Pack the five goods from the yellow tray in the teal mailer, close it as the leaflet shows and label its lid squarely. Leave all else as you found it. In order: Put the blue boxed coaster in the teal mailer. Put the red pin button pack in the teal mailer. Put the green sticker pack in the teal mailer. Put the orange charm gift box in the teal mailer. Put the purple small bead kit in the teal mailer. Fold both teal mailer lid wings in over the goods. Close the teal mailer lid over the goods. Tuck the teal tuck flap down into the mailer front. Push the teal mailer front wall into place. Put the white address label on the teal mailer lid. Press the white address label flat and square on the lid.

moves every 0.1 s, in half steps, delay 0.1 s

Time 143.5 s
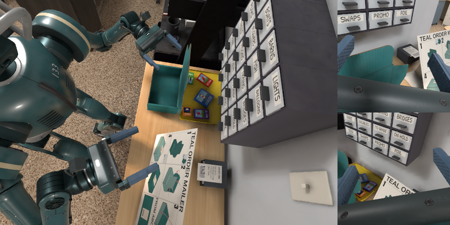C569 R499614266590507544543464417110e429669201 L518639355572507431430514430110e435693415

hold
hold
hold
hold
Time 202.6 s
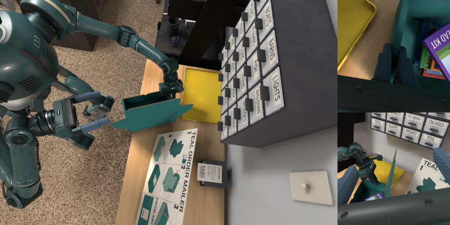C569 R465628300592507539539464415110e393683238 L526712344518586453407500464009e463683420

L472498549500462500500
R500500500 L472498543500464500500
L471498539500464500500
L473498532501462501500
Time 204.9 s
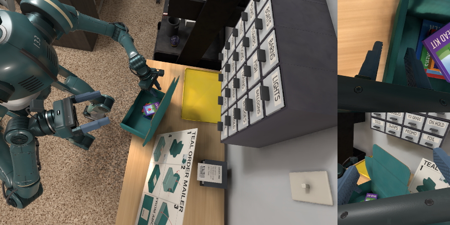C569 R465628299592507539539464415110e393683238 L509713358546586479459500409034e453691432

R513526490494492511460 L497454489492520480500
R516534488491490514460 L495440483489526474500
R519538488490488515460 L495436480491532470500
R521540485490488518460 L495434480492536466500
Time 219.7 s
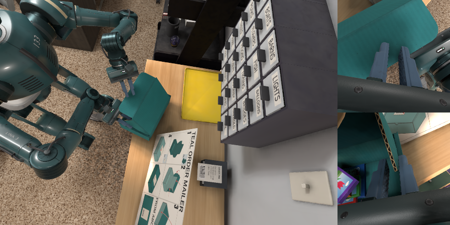C569 R480702306578548460453502412016e428642262 L478672332524583449409502459016e469665425

R437458522e508420537
R432454510497498503500e498420527
R444456488493492510500e480430494
R465462464488486520500 L500502500500500500500
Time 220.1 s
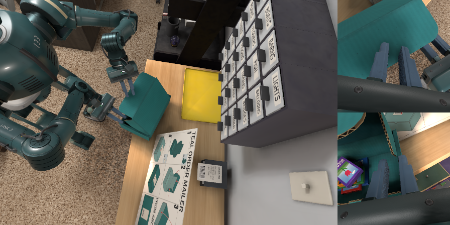C569 R467693310578549462455501410016e427627266 L478672332524582449409502459016e469665424

R494466442485478528500
R518472432485470534500e414458397
R543476433488464537500
R562480440491458537500
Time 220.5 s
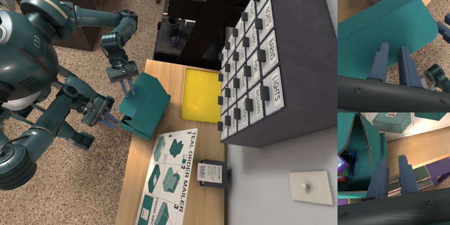C569 R467686298573561470474485405016e411618247 L478672332524582449409502459016e469665425

R574486459494450534500
R578492477500446528500
R581496497504444521500
R579500513505444517500
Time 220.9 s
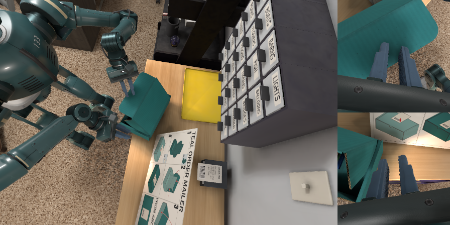C569 R482683290565576494513481403016e402617240 L478672332524582449409502459016e469665425

R575506528507440513500
R572508539507440507500
R566512548508440503500
R561516557507440502500
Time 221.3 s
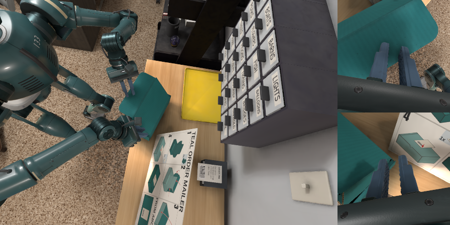C569 R498684295556580523553488416016e410625243 L478672332524582449409502459016e469665425

R557522562507438499500
R551524567507438496500
R546526570506440494500
R543528573503440492500
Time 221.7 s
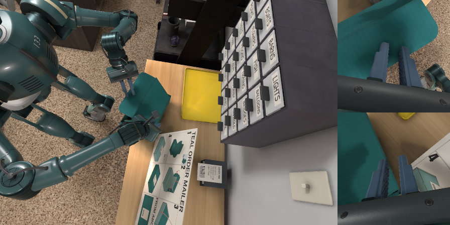C569 R510688308541577549583490446016e422641253 L478672332524582449409502459016e469665425

R534530570502444490500
R525532563500448492500
R513530551500454492500
R505526540502462493500
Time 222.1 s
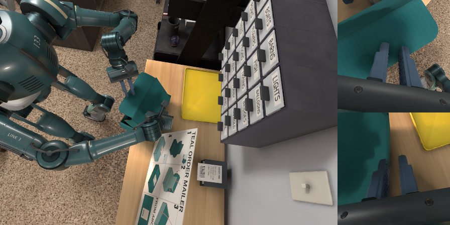C569 R517695321523575562597486482016e433651274 L478672332524582449409502459016e469665425

R500516520501478496500
hold
R501500499499500499500
hold
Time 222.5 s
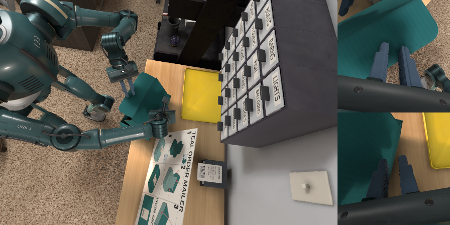C569 R517697325516574565598483495016e434652280 L478672332524582449409502459016e469665425

R501502501
R498510510
R497518520499498499500
R498516516 L501512501500502500500
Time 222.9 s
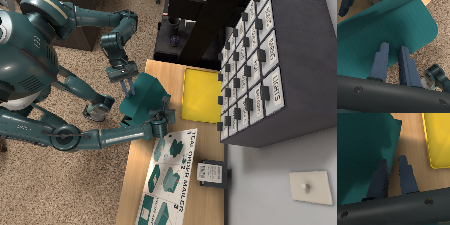C569 R517699327516575565598483495016e434653280 L478672332524582449409502459016e469665425

R498506507500498500500 L500522503500504500500
R497502500 L496526501501506499500
L492524500
R497504500 L492524497503504500500
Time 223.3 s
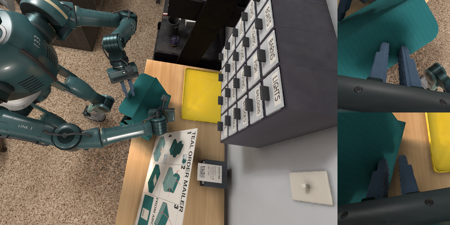C569 R516700329516575565598482497016e434654280 L477675333523582448407502462016e468668426

L492524497
R499504501 L494524497
R497504503 L497526497499502501500
R497504503 L501528496
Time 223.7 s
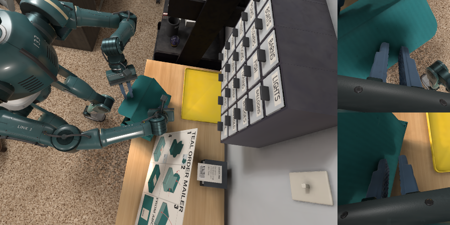C569 R516700328516575564598482496016e434654279 L476679332522583449407503463016e467670427

R496504504 L506528497501502501500
R494504503 L507526496
L509526497
R496504504 L510522496500502500500
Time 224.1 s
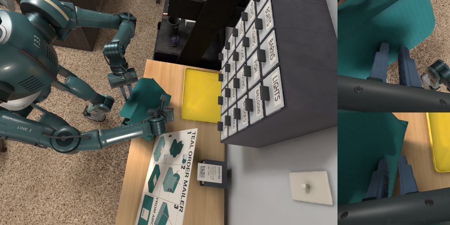C569 R515701329516575564598482496015e434654278 L476684332521583449407502464016e466672428

L511520497
L514516497
L514516497
R497504503 L516514496501500501500
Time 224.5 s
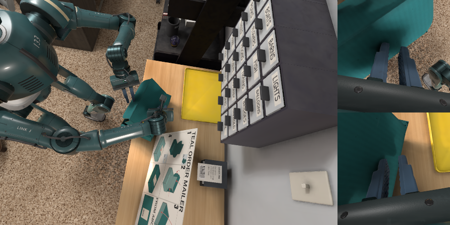C569 R515701329516575564598482496015e434654278 L478687331520583448406502466016e465673428

L514512497
hold
L507508502501500499500
L506506500
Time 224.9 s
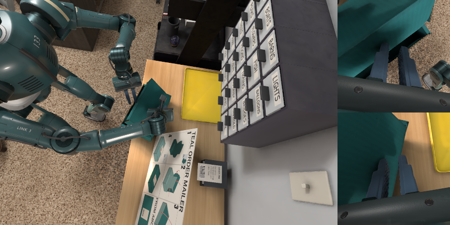C569 R515701329516575564598482496015e434654278 L479689331520583448406501466016e465673428

hold
hold
R491498511500498503500
R487494518500496506500 L504508501
